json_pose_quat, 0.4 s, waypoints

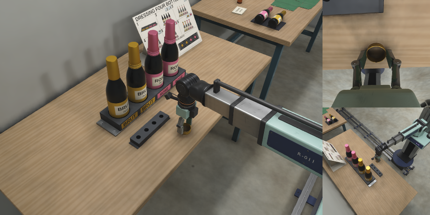R 677 -97 24, 0 0 -100, 0 -100 0, 53. Camera 263 581 911, 44 -56 -70, -78 -62 0
{"arm": {"position": [0.677, -0.097, 0.024], "rotation": [0.000, 1.000, -0.002, 0.000], "gripper": 0.053}}

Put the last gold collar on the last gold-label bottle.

{"arm": {"position": [0.677, -0.097, 0.043], "gripper": 0.048}}
